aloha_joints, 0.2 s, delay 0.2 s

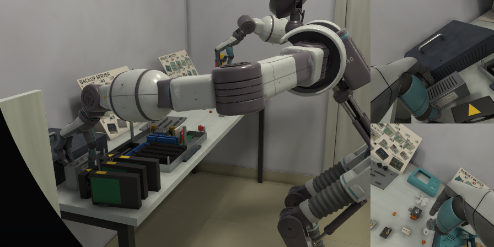R joints 148 94 -101 127 77 -71 35, 586 -461 1011, 0 0 -100, 100 0 0, 2, tips 21 42 153, 24 74 155, 9 54 93. L joints 128 81 -103 94 78 -47 20, 749 603 860, 0 0 -100, -100 -4 0, 64, tips 21 -16 153, 30 -100 154, 6 -100 154. Torso joints 338. Base. Camera -33 1528 1325, 38 -88 -29, -92 -39 -4
[2.237, 1.415, -1.791, 1.634, 1.366, -0.813, 0.349, 0.54, 0.021, -0.016, 0.153, 0.030, -0.100, 0.154, 0.006, -0.100, 0.154, 2.589, 1.642, -1.762, 2.214, 1.336, -1.247, 0.614, 0.02, 0.021, 0.042, 0.153, 0.024, 0.074, 0.155, 0.009, 0.054, 0.093, 0.338, 0.000, 0.000, 0.000]

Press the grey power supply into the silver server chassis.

[2.237, 1.416, -1.791, 1.634, 1.366, -0.813, 0.349, 0.43, 0.022, -0.023, 0.153, 0.030, -0.092, 0.154, 0.006, -0.093, 0.154, 2.589, 1.642, -1.762, 2.214, 1.336, -1.247, 0.614, 0.02, 0.021, 0.042, 0.153, 0.023, 0.074, 0.155, 0.009, 0.054, 0.093, 0.338, 0.000, 0.000, 0.000]
